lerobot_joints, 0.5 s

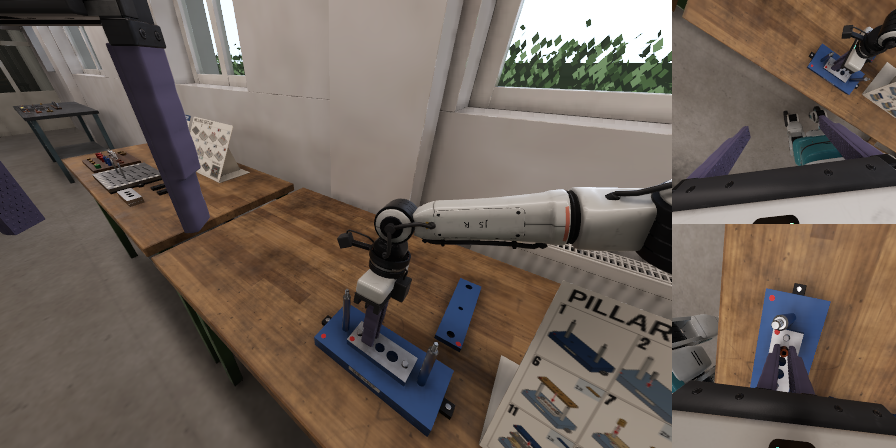R joints 99 25 -111 90 -71 71 6, 450 -79 63, -14 11 -98, 79 -58 -18, 15. L joints 157 36 -114 98 144 -104 56, 328 178 429, 0 0 -100, 0 -100 0, 128. Torso joints 399. Base. Camera 159 -2 528, 84 -2 -55, -2 -100 0
{"right_j1.pos": 99.3, "right_j2.pos": 24.6, "right_j3.pos": -111.2, "right_j4.pos": 90.2, "right_j5.pos": -70.5, "right_j6.pos": 71.4, "right_j7.pos": 5.6, "right_grip.pos": 11, "left_j1.pos": 157.4, "left_j2.pos": 36.4, "left_j3.pos": -114.3, "left_j4.pos": 97.8, "left_j5.pos": 143.7, "left_j6.pos": -103.7, "left_j7.pos": 56.2, "left_grip.pos": 100, "t1.pos": 399.1, "forward.pos": 0.0, "left.pos": 0.0, "turn_left.pos": 0.0}

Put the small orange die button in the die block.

{"right_j1.pos": 102.0, "right_j2.pos": 22.7, "right_j3.pos": -113.7, "right_j4.pos": 95.3, "right_j5.pos": -76.7, "right_j6.pos": 69.5, "right_j7.pos": 13.6, "right_grip.pos": 0, "left_j1.pos": 157.4, "left_j2.pos": 36.4, "left_j3.pos": -114.3, "left_j4.pos": 97.7, "left_j5.pos": 143.7, "left_j6.pos": -103.7, "left_j7.pos": 56.2, "left_grip.pos": 100, "t1.pos": 399.0, "forward.pos": 0.0, "left.pos": 0.0, "turn_left.pos": 0.0}
